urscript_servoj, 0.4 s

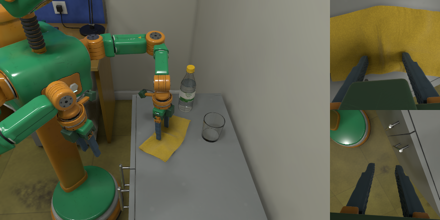R joints 94 30 -72 110 -80 100 -23, 328 -56 142, 3 14 -99, 97 24 6, 36. L joints 92 59 -101 106 85 -80 64, 369 230 22, 5 1 -100, 28 -96 0, 61. Torso joints 725. Camera 761 -264 738, -45 57 -69, 76 65 5
servoj([1.6384, 0.5272, -1.2518, 1.9157, -1.4044, 1.7397, -0.3946]) # right
rq_move(140) # right
servoj([1.6016, 1.0235, -1.7544, 1.8493, 1.4910, -1.3884, 1.1174]) # left
rq_move(61) # left
set_torso([0.725])

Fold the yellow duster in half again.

servoj([1.6351, 0.5253, -1.2547, 1.9106, -1.4086, 1.7376, -0.3990]) # right
servoj([1.5948, 1.0106, -1.8090, 1.8343, 1.4761, -1.3326, 1.1201]) # left
rq_move(93) # left
set_torso([0.726])
